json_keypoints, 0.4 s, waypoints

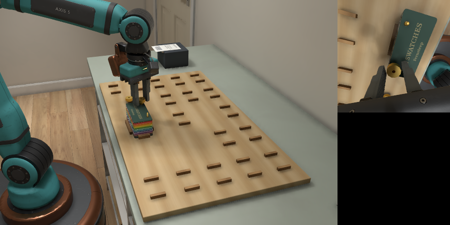R 479 2 90, 0 1 -100, -63 -78 -1, 31. Camera 665 -916 565, -9 87 -49, 99 11 0
{"arm": {"points": [479.1, 0.7, 209.7, 495.2, 21.6, 89.9, 463.3, -18.1, 89.6]}}

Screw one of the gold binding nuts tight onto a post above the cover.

{"arm": {"points": [479.5, 1.7, 209.7, 487.9, 15.5, 89.8, 471.0, -10.4, 89.7]}}
